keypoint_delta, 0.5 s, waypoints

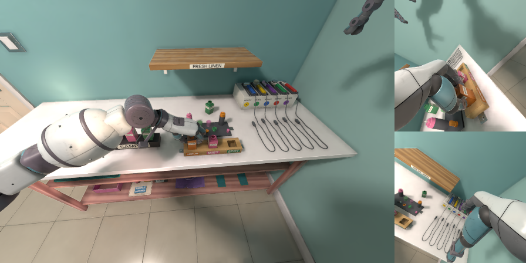R 422 51 370, 0 100 0, -10 0 100, 119, tips 21 -14 152, 30 130 154, 6 130 155. L -25 435 381, 17 93 31, -98 19 -3, 33, tips 22 -31 153, 33 -84 154, 9 -84 154. Base. Head -5 45. Camera 514, 0 71 70, 100 0 0

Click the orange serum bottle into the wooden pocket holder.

R500500500 L500521500515497500486503499t502465488i498516495m499517494 B500500500
